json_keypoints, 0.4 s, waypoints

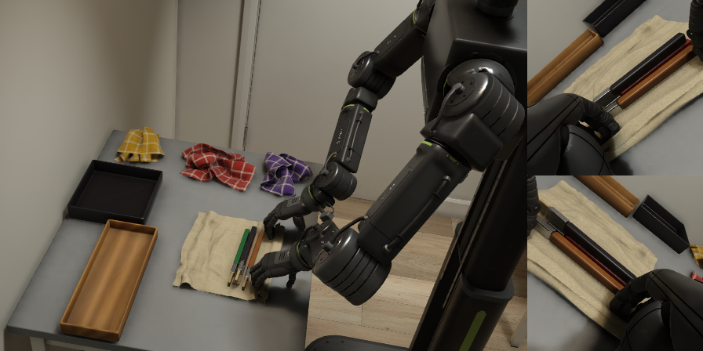R 335 -40 16, -2 9 -100, 100 -5 -2, 53, tips 12 7 104, 18 71 105, 4 74 105, -11 72 102, -23 73 92. L 340 103 17, -2 -8 -100, -100 4 1, 56, tips 13 -6 105, 18 -75 106, 4 -75 105, -11 -73 103, -23 -73 91. Base. Camera 336 1093 1111, 5 -78 -63, -98 -15 11
{"right": {"points": [337.5, -51.2, 135.2, 299.0, -38.4, 16.6, 371.6, -41.8, 15.0], "thumb": [12.4, 7.2, 104.4], "index": [17.9, 71.4, 105.4], "middle": [3.5, 73.6, 104.9], "ring": [-10.7, 71.9, 102.2], "little": [-23.3, 73.2, 91.8]}, "left": {"points": [342.1, 113.1, 136.5, 302.0, 104.8, 17.5, 377.9, 101.4, 16.4], "thumb": [12.8, -6.3, 104.7], "index": [17.6, -75.0, 105.6], "middle": [3.8, -74.9, 105.2], "ring": [-10.8, -72.9, 102.6], "little": [-23.1, -73.3, 91.4]}, "base": [0.0, 0.0, 0.000]}

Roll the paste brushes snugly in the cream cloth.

{"right": {"points": [337.0, -50.9, 136.7, 300.3, -38.0, 18.8, 363.6, -41.0, 15.8], "thumb": [12.4, 12.2, 104.4], "index": [17.9, 67.9, 105.4], "middle": [3.5, 69.6, 105.0], "ring": [-10.7, 64.3, 102.2], "little": [-23.2, 66.5, 91.8]}, "left": {"points": [343.6, 113.9, 137.2, 306.8, 104.9, 19.1, 369.3, 102.2, 16.4], "thumb": [12.8, -12.8, 104.7], "index": [17.6, -68.8, 105.6], "middle": [2.9, -66.4, 105.2], "ring": [-10.8, -65.0, 102.6], "little": [-23.1, -65.5, 91.5]}, "base": [0.0, 0.1, 0.000]}
